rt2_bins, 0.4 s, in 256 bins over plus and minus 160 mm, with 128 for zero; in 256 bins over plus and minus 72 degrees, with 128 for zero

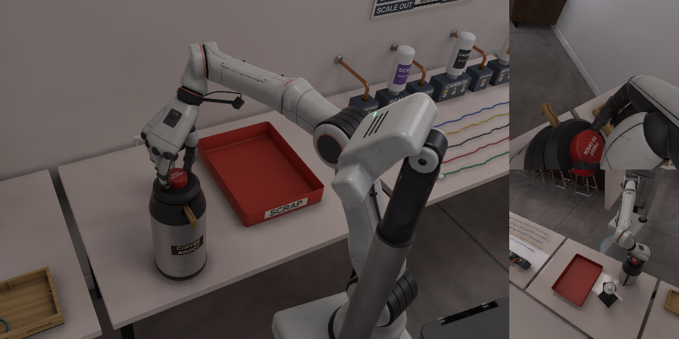R 511 335 1113, 5 0 -100, -58 82 -3, 32, tips 25 29 177, 22 100 178, 9 64 89, -14 61 80, -31 59 73. Base. Camera -402 531 1986, 68 -30 -67, -35 -93 7

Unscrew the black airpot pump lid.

0 128 129 131 129 132 81 186 128 123 128 128 133 128 128 128 130 128 127 130 128 127 130 128 128 128
